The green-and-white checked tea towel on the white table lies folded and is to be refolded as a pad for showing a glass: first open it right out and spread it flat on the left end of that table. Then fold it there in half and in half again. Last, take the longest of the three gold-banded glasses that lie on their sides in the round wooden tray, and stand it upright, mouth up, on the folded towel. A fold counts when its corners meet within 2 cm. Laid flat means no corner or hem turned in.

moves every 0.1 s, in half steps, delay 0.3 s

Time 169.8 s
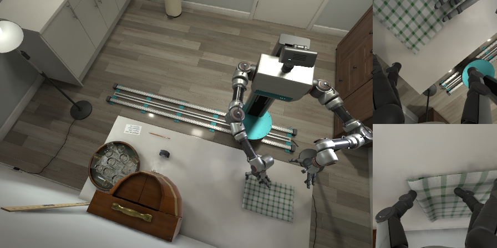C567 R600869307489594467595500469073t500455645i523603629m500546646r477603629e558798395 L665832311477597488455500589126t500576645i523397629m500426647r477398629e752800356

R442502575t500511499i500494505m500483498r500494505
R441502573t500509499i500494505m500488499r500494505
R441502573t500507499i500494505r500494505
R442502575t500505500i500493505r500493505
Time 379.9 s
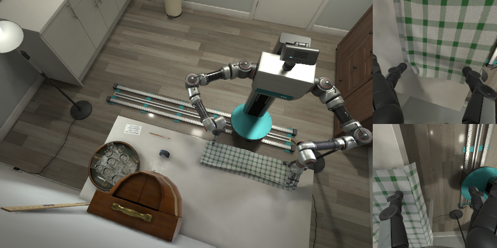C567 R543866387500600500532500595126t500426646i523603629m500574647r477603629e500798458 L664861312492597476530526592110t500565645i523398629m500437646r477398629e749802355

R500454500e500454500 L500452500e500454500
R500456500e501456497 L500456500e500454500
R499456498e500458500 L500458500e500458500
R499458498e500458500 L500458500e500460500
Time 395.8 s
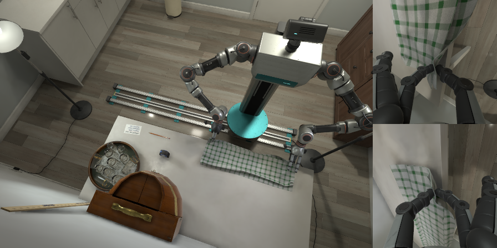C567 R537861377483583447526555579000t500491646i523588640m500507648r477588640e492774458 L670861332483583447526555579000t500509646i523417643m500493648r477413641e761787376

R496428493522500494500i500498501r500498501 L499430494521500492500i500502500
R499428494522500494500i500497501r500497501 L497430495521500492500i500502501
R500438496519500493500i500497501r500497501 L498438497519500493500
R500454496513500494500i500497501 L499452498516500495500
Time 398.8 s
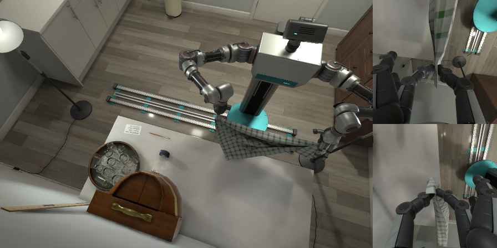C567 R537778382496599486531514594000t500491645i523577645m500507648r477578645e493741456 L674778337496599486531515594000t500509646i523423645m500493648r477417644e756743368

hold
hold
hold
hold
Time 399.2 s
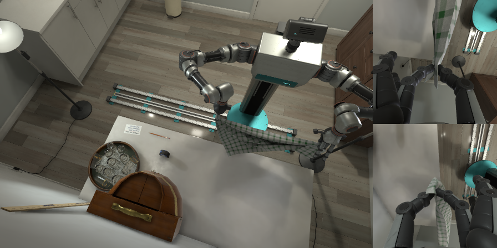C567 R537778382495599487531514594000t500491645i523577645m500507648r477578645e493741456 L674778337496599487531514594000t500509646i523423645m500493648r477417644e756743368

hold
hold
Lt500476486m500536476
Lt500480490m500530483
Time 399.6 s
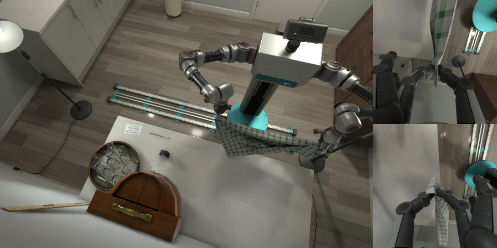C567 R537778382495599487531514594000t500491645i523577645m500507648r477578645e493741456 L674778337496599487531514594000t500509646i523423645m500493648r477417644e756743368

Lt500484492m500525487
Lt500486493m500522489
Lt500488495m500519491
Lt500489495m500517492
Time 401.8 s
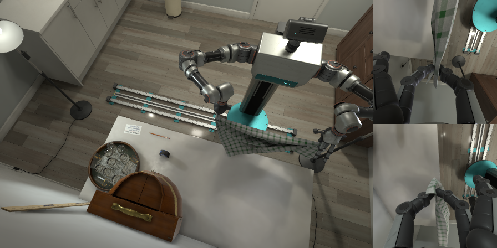C567 R537778382495599487531514594000t500491645i523577645m500507648r477578645e493741456 L674778337496599487531514594000t500510646i523410639m500492649r477405635e756743368

Lm500509497r500498498
Li500498498
Li500498498
Lr500496497
Li500498499
Lt500493497m500510495
R495500484 L494502487498500501500t500486493i500501501m500521489r500498498
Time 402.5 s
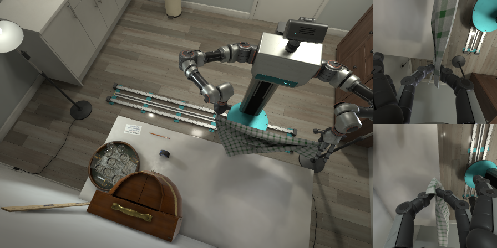C567 R537778382495599487531514594000t500491645i523577645m500507648r477578645e493741456 L674778337496599487531514594001t500510646i523405635m500492649r477405636e756743368

R490502464498500501500 L486504466497500502500t500477488i500504503m500534479r500502501
R483506440494500501500 L478506441495500503500t500470482i500506504m500543468r500505504
R475510420490500503500 L471508422492500502500i500507504r500505504e467500480
R472510412490500503500 L466510413490500503500i500507504r500503502
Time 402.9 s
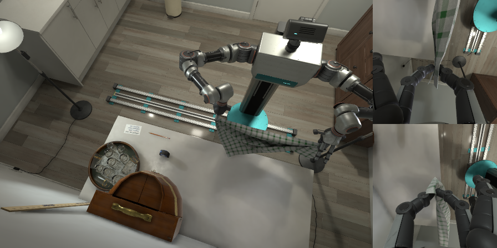C567 R536778380495599486531514594000t500491645i523577645m500507648r477578645e494741455 L673778335496599486531515594000t500510646i523404635m500492648r477402633e755743368

R474512411490500503500 L466510413489500505500i500507504m500543469r500503502
R473518413490500503500e520500460 L470518415489500502500i500507504
R474526415490500503500 L470528415489500502500i500506504r500503502
R473536418489500505500 L472538419490500503500i500506503r500503502
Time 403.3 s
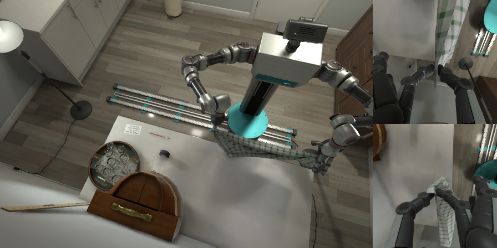C567 R530781360493598480531521593000t500491645i523577645m500507648r477578645e498741444 L666780315493598480530521593000t500509646i523413640m500493648r477409639e746744362

R473546421490500503500 L473546421490500503500i500506503r500503502
R472550423490500503500 L474548422490500503500e460520484
R475550424490500503500 L475550424490500503500e461520486
R475554428490500503500 L475552428490500503500e462526488
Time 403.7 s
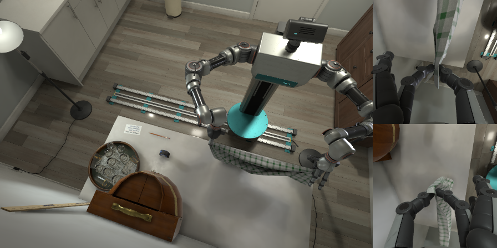C567 R525787344492596475530526592000t500491645i523577645m500507648r477578645e502743437 L661787299492597475530526592000t500509646i523419644m500493648r477412640e738747358

R478560434490500503500 L477560435490500503500
R484574451490500503500 L484574451490500503500
R490586471492500502500 L491586470492500502500
R497590495494500501500 L499590494492500502500
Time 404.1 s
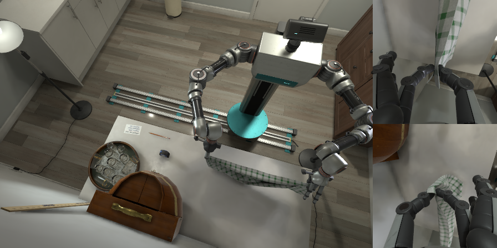C567 R519800326490595469530532590000t500491645i523577645m500507648r477578645e510750425 L655800281490595469529532590000t500509646i523422645m500493648r477413641e726754354

R504588514494500501500 L504590514490500503500e529544508
R512582535492500502500 L512584535490500503500
R517574551 L518576552489500505500
R520568560497500502500 L521570562489500505500
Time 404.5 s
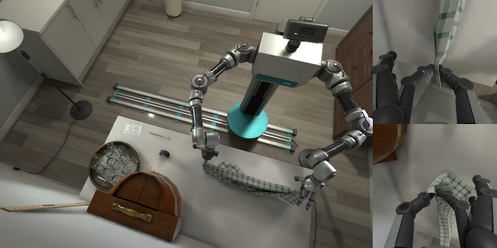C567 R518820323489593465529537588000t500491645i523577645m500507648r477577645e509759425 L654819278488593464529538588000t500509646i523422645m500493648r477413641e727764354

R522564564495500503500 L522568564489502505500
R522564564496500500500 L522568564489502505500
R522564564496500500500 L522568564489500505500e548538529
R521564562496500500500e482514536 L522568564487500506500e545538531
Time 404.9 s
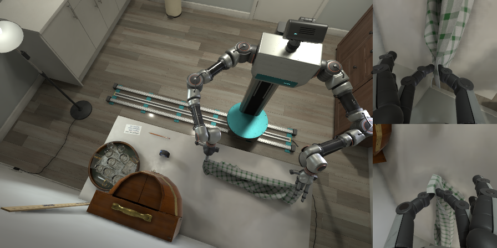C567 R522833334487591462528541587000t500491645i523577645m500507648r477577645e504764432 L658833289486589457528545585000t500509646i523422645m500493648r477413641e736771358

R520564563496500500500 L522570564484500505500
R521562562497500502500 L524572563481500507500
R521562562495500503500 L521570562477500509500
R517556555494500501500 L520562556479500508500
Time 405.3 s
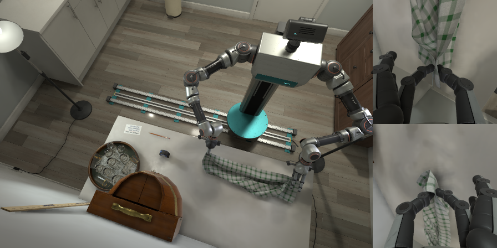C567 R527849349486589457528545585000t500491645i523577645m500507648r477577645e498769443 L663850305483583447526556579000t500509646i523422645m500492648r477413641e750783367

R516546546496500500500 L515552547483500506500
R512536535498500501500 L512540535486500504500e514526522
R507526524498500501500 L509528523489500502500e509518515
R504514514 L505516511494500501500e505514511
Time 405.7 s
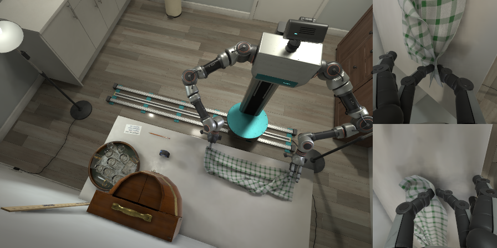C567 R531861361485587453528549583000t500491645i523577645m500507648r477578645e496775450 L667864317479573435523568570000t500509646i523422645m500492648r477413641e757794376

R500504504 Le503504505
L500500500
hold
hold
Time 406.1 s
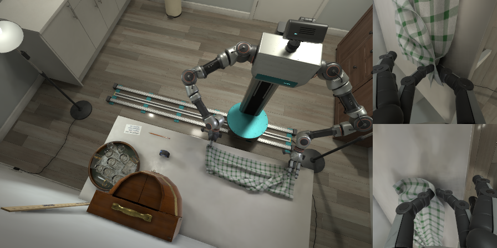C567 R532865365484587453527550582000t500491645i523577645m500507648r477578645e495776451 L668867320478569431522572566000t500509646i523422645m500492648r477413641e758797378

Lt500473484i500499499m500541471r500499499
Lt500485491i500490495m500526484r500494496
Lt500502497i500481489m500502495r500488491
Lt500511499i500482489m500489498r500487490
Lt500512500i500487491m500487499r500490491
Lt500512501i500490492m500487501r500493494
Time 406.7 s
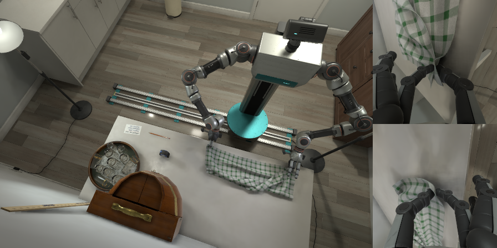C567 R532865365484587453527550582000t500491645i523577645m500507648r477578645e495776451 L668867320478569432522572566000t500509646i523420644m500492648r477412641e758797378

Lt500506501m500494501
Lt500505501m500499500
L500502500
L499500498t500505501
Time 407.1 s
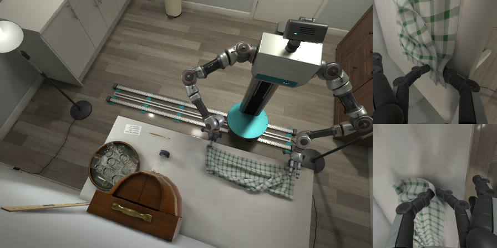C567 R532865365484587453527550582000t500491645i523577645m500507648r477578645e495776451 L668867320478569431522572566020t500518644i523400631m500481647r477398630e758797378

hold
L498498497t500505501
L499496494t500505501
L499496494
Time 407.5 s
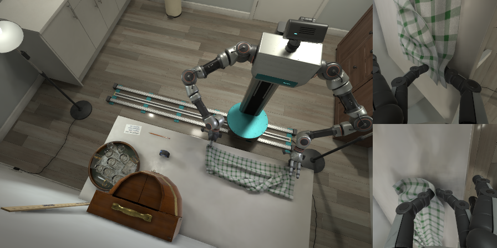C567 R532865365484587453527550582000t500491645i523577645m500507648r477578645e495776451 L668867320478569432522572566021t500519644i523398629m500480646r477397629e758797378

L499496494t500503501
hold
L499498498t500500501
Lt500498500
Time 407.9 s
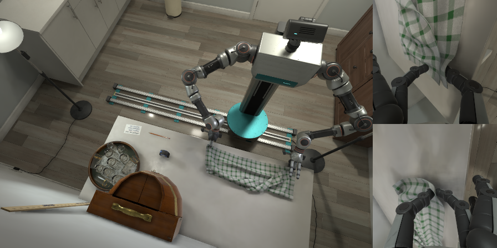C567 R532865365484587453527550582000t500491645i523577645m500507648r477578645e495776451 L668866319478570432522572566025t500523645i523398629m500480646r477397629e757796378

hold
Lt500497499
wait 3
L501498502
L501494506
L502492508
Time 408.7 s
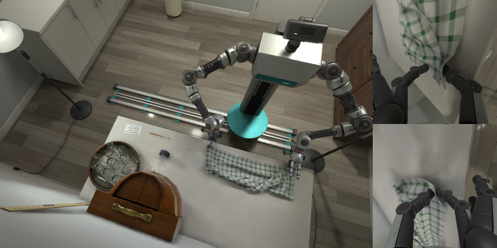C567 R532865365484587453527550582000t500491645i523577645m500507648r477578645e495776451 L667866319478569432522572566023t500521645i523398629m500480646r477397629e757796378

L503492510
hold
L501498502
hold
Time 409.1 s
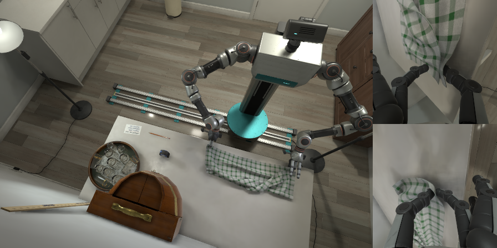C567 R532865365484587453527550582000t500491645i523577645m500507648r477578645e495776451 L668864320478569432522572566023t500521645i523398629m500480646r477397629e758796378

hold
L500504500t500495500m500505500
L500508500
L500510500
L500508500t500495500m500505500
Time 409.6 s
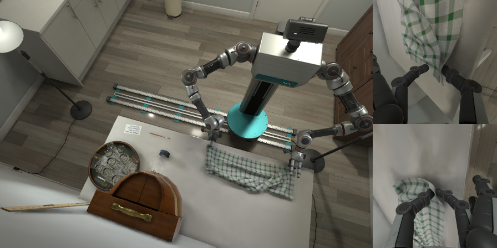C567 R532865365484587453527550582000t500491645i523577645m500507648r477578645e495776451 L668864321478569432522572566023t500521645i523398629m500481646r477397629e758796378

L501506502t500495500m500505500
L502506503m500505500
L503506505t500495500m500505500
Lt500495500m500505500
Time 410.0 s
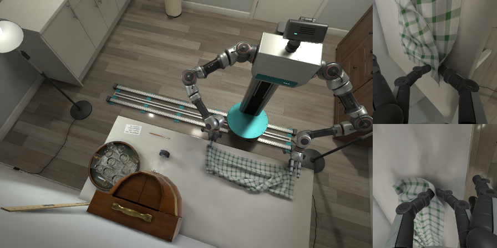C567 R532865365484587453527550582000t500491645i523577645m500507648r477578645e495776451 L668866321478569432522572566010t500515645i523398629m500487647r477397629e758797379

L499502503m500505500
Lt500495500m500505500
Lt500495500m500506500
Lt500494499m500507499
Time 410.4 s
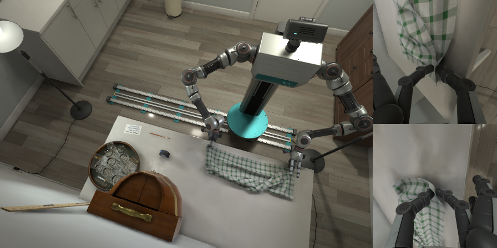C567 R532865365484587453527550582000t500491645i523577645m500507648r477578645e495776451 L668867321478569432522572566001t500510645i523398629m500492647r477397629e758797379

Lt500497499m500504499
Lt500486494i500503502m500520490r500503503
Lt500477487i500506505m500533479r500506505
Lt500470482i500506505m500541469r500506505
Li500506505r500506505
Li500506505m500541470r500506505
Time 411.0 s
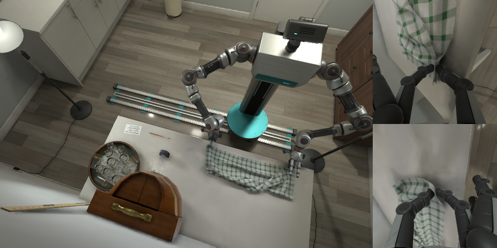C567 R532865365484587453527550582000t500491645i523577645m500507648r477578645e495776451 L668867322478569432522572566000t500510646i523398630m500493648r477397629e758797379

Li500507505r500506505
Li500507504r500507505
Li500507504
R500490500 L502490499504500500500i500507504
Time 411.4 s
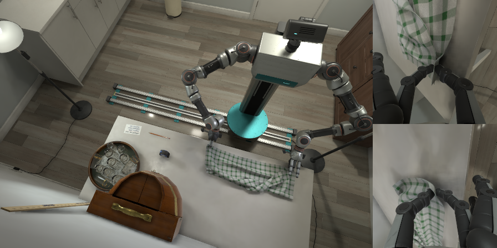C567 R532865365484587453527550582000t500491645i523577645m500507648r477578645e495776451 L668867322478569432522572566000t500509646i523406636m500493648r477405636e758797379

R500478500503500498500 L502476499508500498500i500507504r500503502
R500462500506500499500 L501458497513500494500i500507504r500503502
R500450500508500498500e496470500 L500444496519500493500i500506503e502452476
R498436501511500495500e494462501 L499430494525500492500i500505502r500501500e498438471
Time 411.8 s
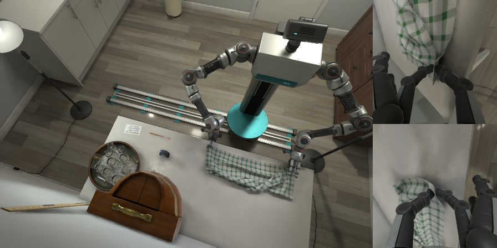C567 R532863365485587453527549583000t500491645i523577645m500507648r477578645e495775451 L668865321478571433522570568000t500509646i523414641m500493648r477411640e759795378

R498424501513500494500e493462504 L500416496530500489500
R497418502514500496500e495464503 L501410497535500488500
R498418504514500496500e495462503 L502408499535500488500r500503502
R500416507513500494500 L504408502527500491500r500505503
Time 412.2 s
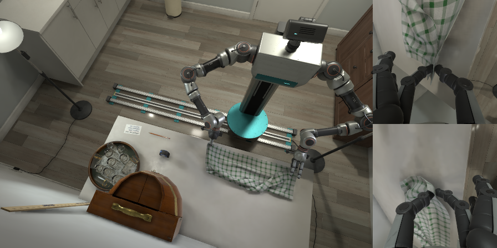C567 R532851365487590459529543586000t500491645i523577645m500507648r477578645e494768452 L669852321482582445525558578000t500508646i523422645m500493648r477414642e759783373

R501414509511500495500 L504408507521500492500
R503412512511500498500 L506408510516500492500r500502501
R503412517511500498500 L506410513513500494500
R503412517510500497500 L508410514511500495500e500450496
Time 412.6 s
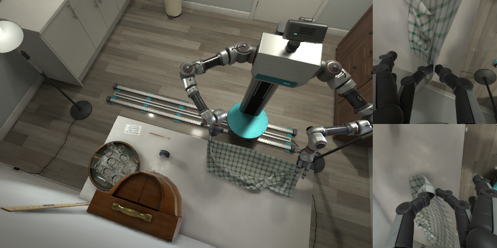C567 R532832367490594468530533590000t500491645i523577645m500507648r477578645e493760453 L669833322488593464529537588000t500508646i523423645m500493648r477417643e757770369

R503414517510500497500 L508410514511500495500r500501500
R503414517511500495500 L507410515513498494500
R504412518511500495500 L507412515513498494500
R506412517510500497500e505462497 L507412515511500495500r500502501
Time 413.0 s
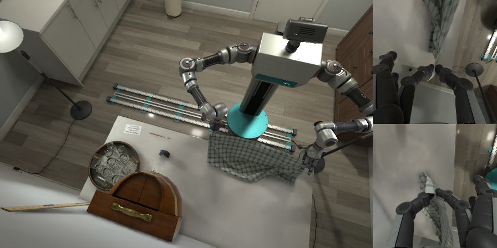C567 R532815370492596475530527592000t500491645i523577645m500507648r477578645e492755454 L671816324491596473530529591000t500508646i523423645m500493648r477418644e757763368

R506414517511500498500e505462497 L508412516512500497500r500503501
R505414520e504464502 L509412518
R505414520500502500500 L507412519502500499500
R506414522497502502500 L508412521497500499500
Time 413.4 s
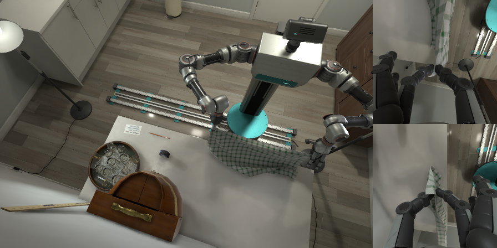C567 R533796374495598482531519593000t500491645i523577645m500507648r477578645e493747455 L672796328494598481531520593000t500508646i523423645m500493648r477419644e756753367

R507414524497500502500 L507414524496500500500
R507414524497500502500 L507414524e501458509
R508414521497500502500 L509414523497500502500e500454512
R509414523496500500500 L509414523496500500500e501442518
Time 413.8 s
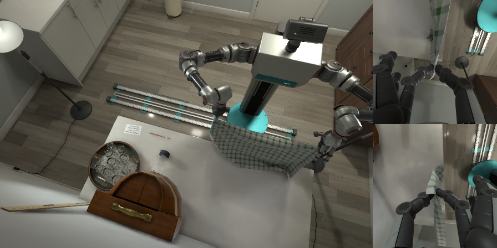C567 R535774379494598483531518593000t500491645i523577645m500507648r477578645e494738456 L674774333494598482531519593000t500508646i523423645m500493648r477422645e756743368

R509414523496500500500 L509414523496500500500e502436522
R506424522497500502500e512454512 L505422520e500440523
R506436517e512452516 L506436517498500501500e500448523
R505452511498500501500e511462514 L505452511e502456522
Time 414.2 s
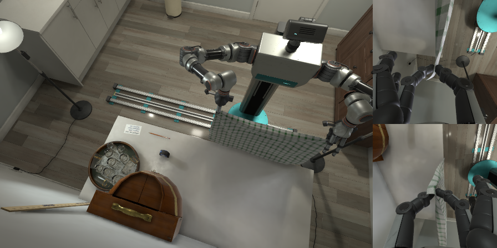C567 R536755384494598479531522593000t500491645i523577645m500507648r477578645e495731458 L676755338493598479531522593000t500508646i523423645m500493648r477422645e756731372

R502466508e508470514 L502466508498500501500e500470516
R500482504e506480510 L500480504
R501494502 L501494502
hold
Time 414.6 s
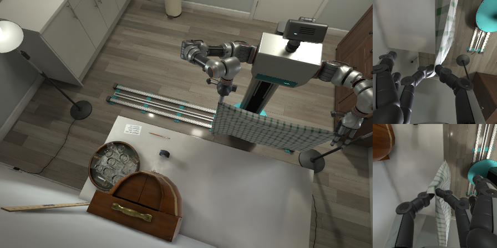C567 R537742388493597477530524592000t500491645i523577645m500507648r477578645e498722461 L677742342492597478531524592000t500508646i523423645m500493648r477422645e756721376

hold
hold
hold
hold
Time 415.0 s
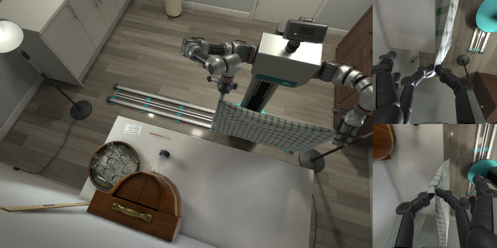C567 R538741388493597477530524592000t500491645i523577645m500507648r477578645e498721462 L677741342492597477531524592000t500508646i523423645m500493648r477422645e756721377

hold
R503510498 L503510498
R505522497 L507522496502500499500
R509534495504500500500 L510534494503500498500
